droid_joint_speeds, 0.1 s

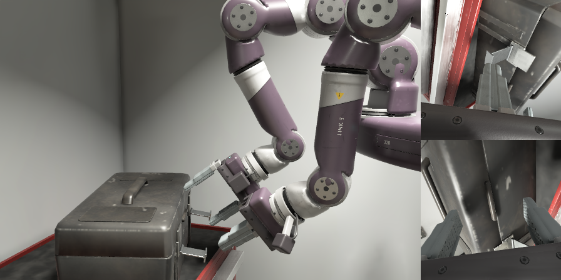R joints 29 52 31 126 1 -83 -90, 383 -372 159, 70 -40 -58, -51 28 -81, 85. L joints -51 60 23 92 0 -49 -77, 400 -230 127, 51 -62 -59, 54 -31 78, 0. Torso joints 998. Camera 749 398 433, -44 -88 -16, -89 45 0

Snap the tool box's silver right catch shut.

[0.30, 0.59, 0.26, -0.43, 0.01, -0.29, -0.21, 0.50, 0.00, 0.00, 0.00, 0.00, 0.00, -0.01, 0.00, 1.00, 0.001]
